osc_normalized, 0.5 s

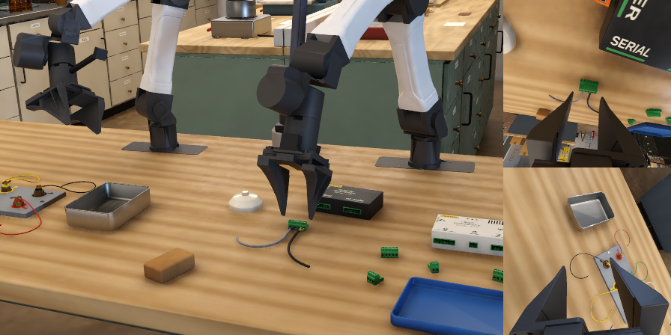R 324 -342 127, 54 34 -77, 84 -31 45, 75. L 449 132 33, 46 -5 -89, 9 100 -1, 46. Camera 1512 430 479, -89 -32 -32, -32 95 -4

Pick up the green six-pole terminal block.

[0.000, 0.000, 0.000, 0.000, 0.000, 0.000, -1.00, -0.007, -0.004, -0.042, 0.011, -0.020, 0.013, -0.23]
